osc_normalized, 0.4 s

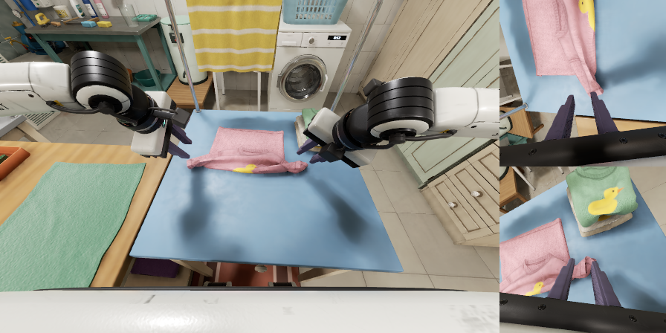R 459 -163 879, 49 10 -87, -45 -82 -35, 33. L 482 186 880, 41 -6 -91, -91 6 -41, 33. Base. Head 0 52. Camera 145 0 1228, 61 0 -79, 0 -100 0

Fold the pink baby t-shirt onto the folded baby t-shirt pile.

[0.030, 0.057, 0.016, -0.102, -0.010, 0.435, 0.48, 0.026, -0.072, 0.019, -0.063, 0.103, 0.065, 0.49, 0.000, 0.000, 0.000, 0.000, 0.000]
